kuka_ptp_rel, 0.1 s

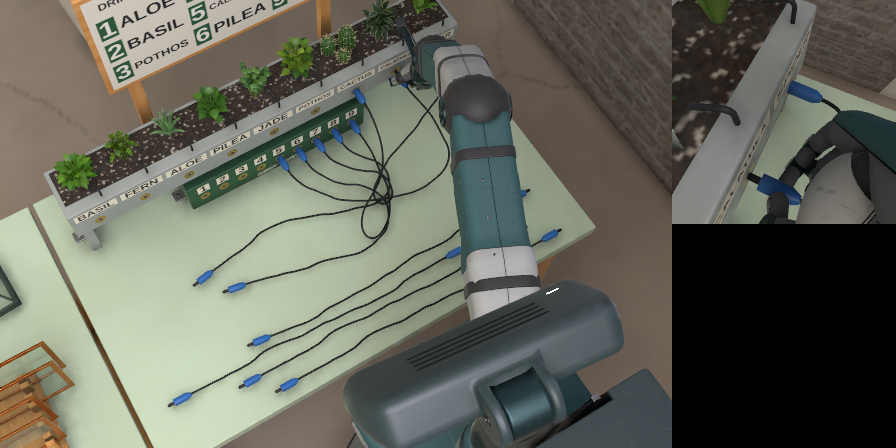R joints 25 71 68 21 81, 694 -251 116, 41 47 -78, -4 -85 -53, 2, tips 19 34 106, 18 57 108, 7 46 62. Torso joints 781. Base. Camera -135 363 1684, 36 -20 -91, -50 -87 -1

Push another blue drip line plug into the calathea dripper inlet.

PTP_REL {A1 -0.01, A2 0.05, A3 -0.08, A4 0.04, A5 0.00}
GRIP(0.0)
